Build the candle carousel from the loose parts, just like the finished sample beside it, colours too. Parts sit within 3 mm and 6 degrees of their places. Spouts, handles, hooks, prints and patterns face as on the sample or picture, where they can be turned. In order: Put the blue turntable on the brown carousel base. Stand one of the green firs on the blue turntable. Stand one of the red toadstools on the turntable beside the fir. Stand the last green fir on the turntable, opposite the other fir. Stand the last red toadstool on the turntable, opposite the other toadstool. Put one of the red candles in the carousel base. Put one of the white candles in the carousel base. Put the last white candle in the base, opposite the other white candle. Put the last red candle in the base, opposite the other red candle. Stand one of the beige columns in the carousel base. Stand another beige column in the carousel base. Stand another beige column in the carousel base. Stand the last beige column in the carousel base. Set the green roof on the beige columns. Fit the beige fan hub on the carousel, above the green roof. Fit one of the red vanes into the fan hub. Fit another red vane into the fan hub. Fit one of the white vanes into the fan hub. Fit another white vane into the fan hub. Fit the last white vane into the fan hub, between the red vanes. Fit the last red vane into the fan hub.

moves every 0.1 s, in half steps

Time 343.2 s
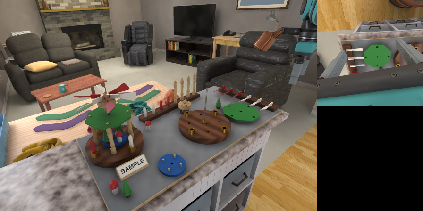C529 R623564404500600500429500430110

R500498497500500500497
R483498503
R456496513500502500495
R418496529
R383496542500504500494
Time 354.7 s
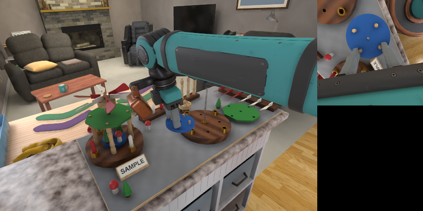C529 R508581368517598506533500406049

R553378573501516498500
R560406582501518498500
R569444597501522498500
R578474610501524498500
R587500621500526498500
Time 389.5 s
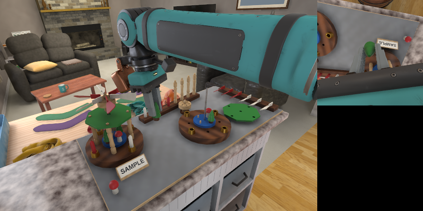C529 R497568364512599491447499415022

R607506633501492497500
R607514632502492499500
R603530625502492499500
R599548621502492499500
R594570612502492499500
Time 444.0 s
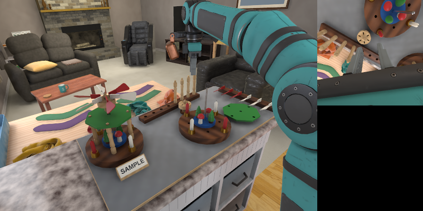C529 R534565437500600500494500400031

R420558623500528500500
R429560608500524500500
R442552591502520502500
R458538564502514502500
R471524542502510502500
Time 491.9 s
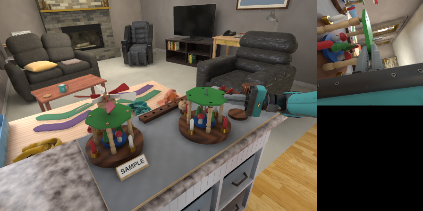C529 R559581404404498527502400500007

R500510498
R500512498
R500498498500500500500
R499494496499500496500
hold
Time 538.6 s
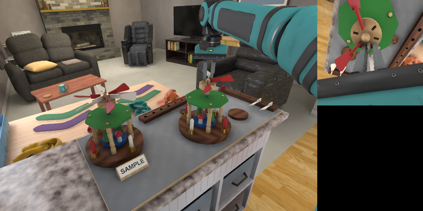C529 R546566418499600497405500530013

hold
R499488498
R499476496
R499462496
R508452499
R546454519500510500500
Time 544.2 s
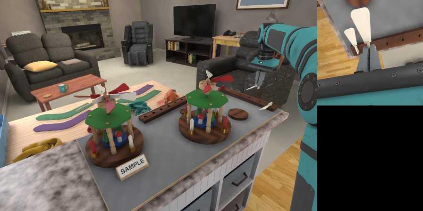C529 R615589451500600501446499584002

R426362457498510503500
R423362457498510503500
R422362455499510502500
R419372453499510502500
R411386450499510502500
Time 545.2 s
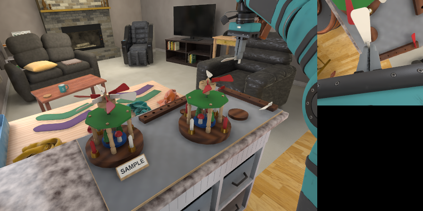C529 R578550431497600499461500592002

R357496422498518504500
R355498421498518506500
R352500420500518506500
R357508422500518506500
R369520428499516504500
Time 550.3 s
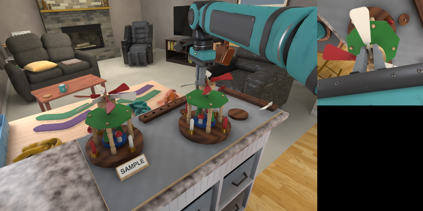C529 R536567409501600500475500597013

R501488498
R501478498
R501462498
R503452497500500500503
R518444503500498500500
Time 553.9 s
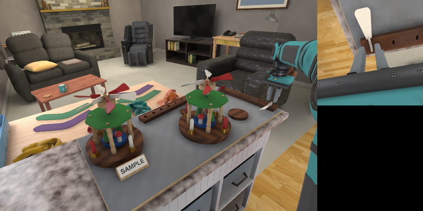C529 R632608444500600500443500582021

R500532500
R500530500
R498524499
hold
R499506497
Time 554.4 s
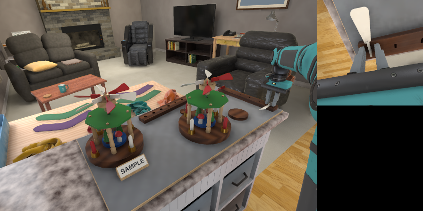C529 R632613444500600501443499582021

hold
R501498496500500500479
hold
hold
hold
hold
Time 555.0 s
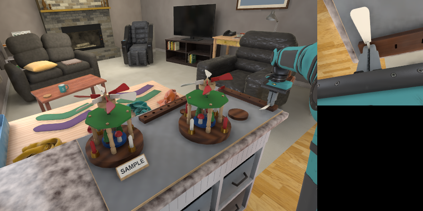C529 R632613444500600500443500582002

hold
R501486498
R501472498
R501454498
R495438497500496500500
R477412487500482500500
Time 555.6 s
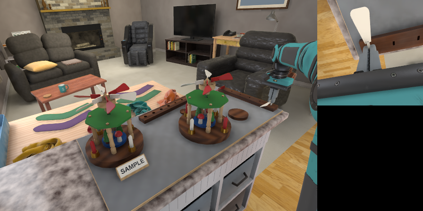C529 R632609444500600500443500582002

R456390476499464502500
R439372468499452502500
R431366465499444502500
R430364464499442501500
R429364464499442501500
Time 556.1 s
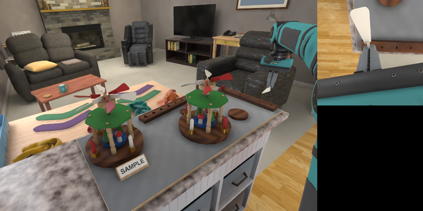C529 R622584439500600500421500561002

R429364464498442501500
R428366463498442501500
R424374461498442501500
R418386457498442501500
R408408454498442501500
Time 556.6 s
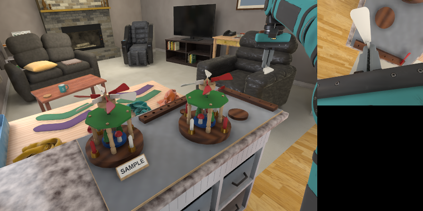C529 R607559432500600498403500525002

R396428448499442502500
R382454441498442502500
R372474437498444502500
R365488433500444500500
R360494432500442500500
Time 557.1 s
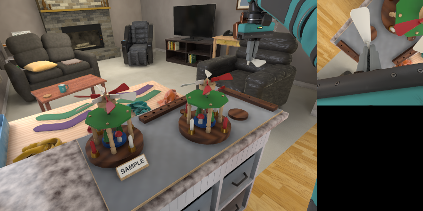C529 R586550423500600497401500489002

R357496430500440500500
R354500429498440501500
R362510434497438501500
R376520439497440501500
R412536456499450502500
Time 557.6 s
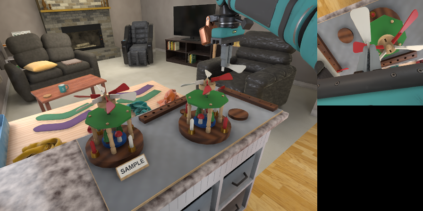C529 R556551409502600497416500446002

R446544473500462500500
R477546488500474500500
R491538495500482500500
R498524496
hold
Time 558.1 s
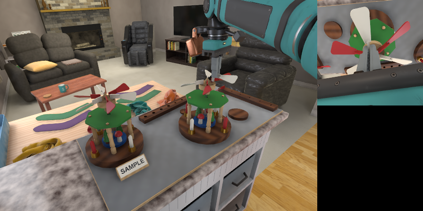C529 R549559406503600497428500431002

hold
hold
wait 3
R500500497501498499500
R497504497503496497500
R496508496503494497500
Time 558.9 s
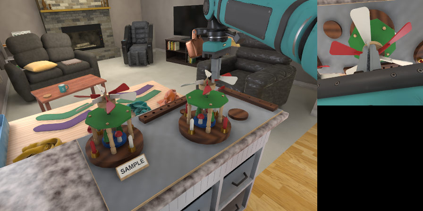C529 R549560406503600497429500430002

R496510496
R497510497503498500500
R500512497503500503500
R503512497504500504500
R503514497504500507500
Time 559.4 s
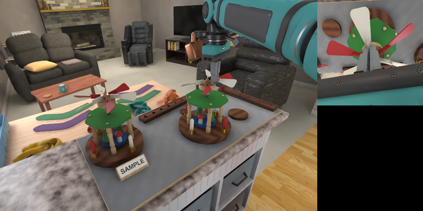C529 R549562406504600499430502428002

R503514497506500509500
R501514496506500509500
R501514496504500507500
R500516497
R500518500
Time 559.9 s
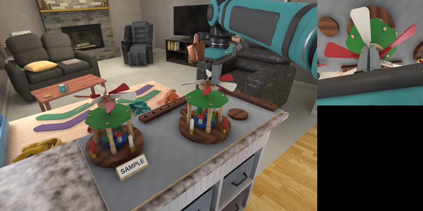C529 R549565405499600502430501428002

R500518500501500501500
R499518499
R499520499
R499522499
hold
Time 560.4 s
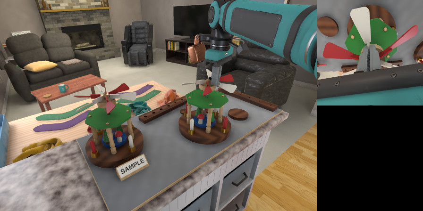C529 R549566405498600504430501428003

R499522501
hold
hold
hold
R499508501
R499500501499500501511
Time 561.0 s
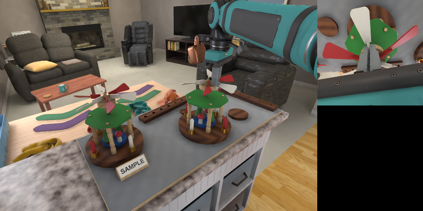C529 R549566405498600503430501428002

R497498500
hold
hold
hold
hold
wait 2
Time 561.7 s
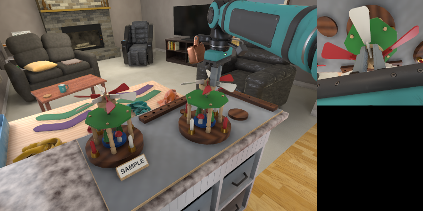C529 R549567405497600502430500428014

R500488497
R500476497
R500462497
R504452504500496500503
R521448538500482500500
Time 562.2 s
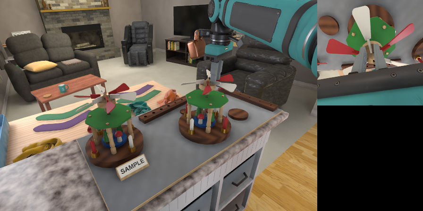C529 R549561406497600502431500428017

R538452580501466499500
R555462618499450499500
R564472639499442498500
R570482652499436498500
R574490657501434497504
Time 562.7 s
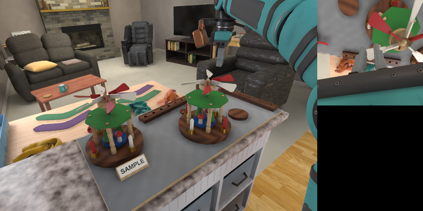C529 R560554430497600501460500408017

R573496658501432497500
R572500655501434497500
R570508649499436498500
R566522642500440498500
R562546631500444498500
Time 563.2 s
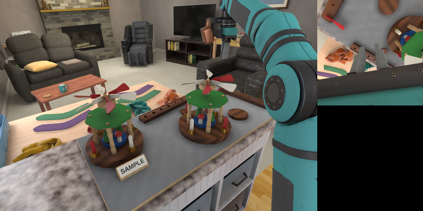C529 R574556461498600500503500400021

R557570620502450498500
R549596606502454498500
R545614595502458498500
R541626590500462498500
R541632587501462498500
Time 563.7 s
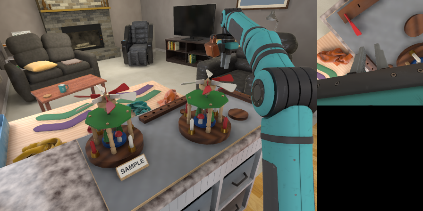C529 R583574480499600500531500405021

R541634587501464498500
R541632584503464499500
R535618574503468499500
R529598562503472499500
R520570546500480500500
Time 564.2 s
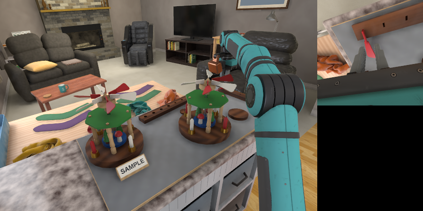C529 R591601498500600500554500416021

R514546530500486500500
hold
R504508505
hold
hold
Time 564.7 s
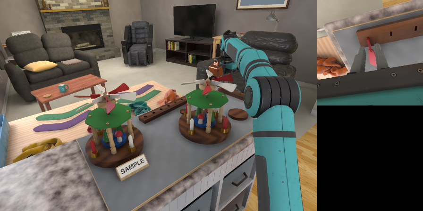C529 R592606501500600500557500418021

R500506500
R502514501501500498500
R502524501
R502530501
R500530500
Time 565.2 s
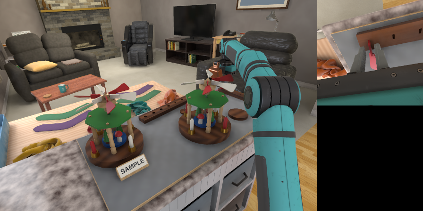C529 R592610501500600500557500418021

R501524498
hold
R500504497
hold
R500498497500502500479
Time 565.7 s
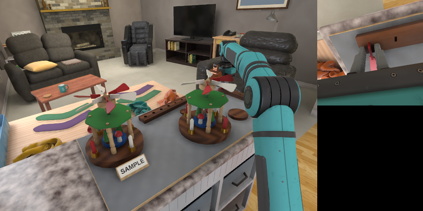C529 R592613502500600500557500418021

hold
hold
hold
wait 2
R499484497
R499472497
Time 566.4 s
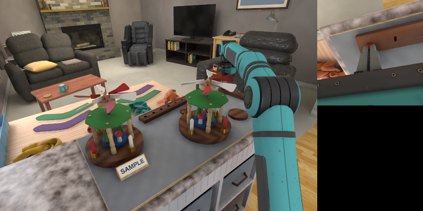C529 R592613502500600500557500418002

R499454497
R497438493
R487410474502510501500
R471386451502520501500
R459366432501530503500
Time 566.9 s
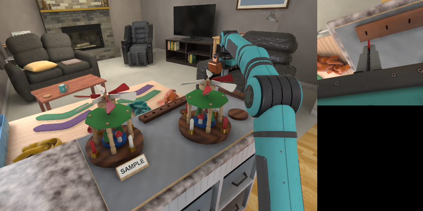C529 R590597498500600500552500414003

R452360422499534502500
R453360420499534502500
R453360420499534502500
R455360420499534502500
R452362419499536502500
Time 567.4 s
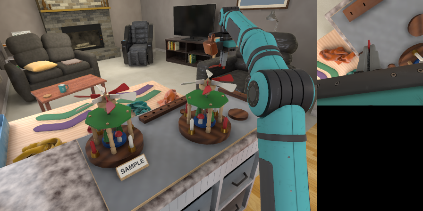C529 R580570483499600500530501405002

R449374415499538502500
R443388407499540502500
R438412395499546504500
R430436385499550504500
R423460373500556504500
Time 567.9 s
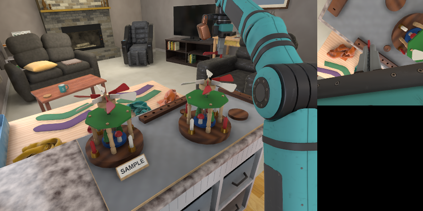C529 R570552466497600500503500400002

R419480365500560504500
R416490360500562504500
R415496358501564504500
R413498357501564504500
R413500355502564506500
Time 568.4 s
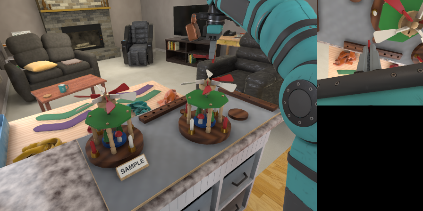C529 R551550436496600502458500409002

R414508360502564506500
R422518369502558504500
R443534404502544503500
R465544441501526502500
R485546473
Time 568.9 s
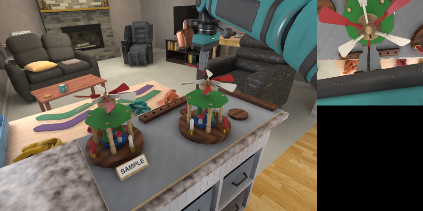C529 R539556416495600505431500428002

R495538489
R500524494
hold
hold
R500498497
hold
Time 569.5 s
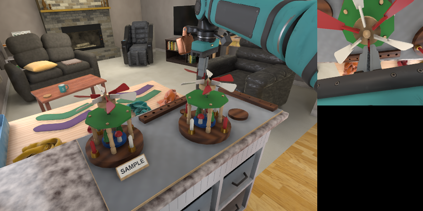C529 R539560416495600505431500428002

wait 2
R500498497500502500500
R500502497499504501500
R501506499
R501510499499504501500
R501510499499502499500
R500510497497502497500
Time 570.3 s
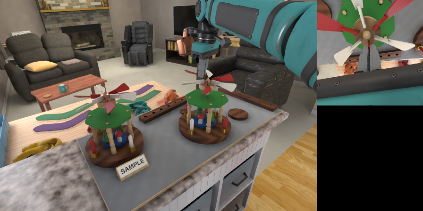C529 R539562416494600504429499430002

R499512499496500493500
R499514499493500490500
R497514500491500489500
R497514500491500492500
R499516499493500493500
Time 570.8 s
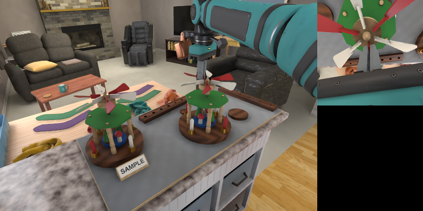C529 R538564416500600500429500430002

R500518497
R500518497
R501518496
R501518496
R501522496
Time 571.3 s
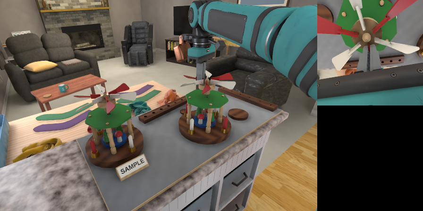C529 R538566416502600499429500430002

R501524496
hold
hold
hold
R501516496499500501500
R501512496500500503500
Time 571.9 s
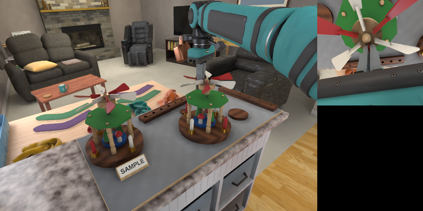C529 R538566416502600499429501430002

R501508496500500506500
R501504496501500507500
R501500496501498507500
R500496494503498506500
hold
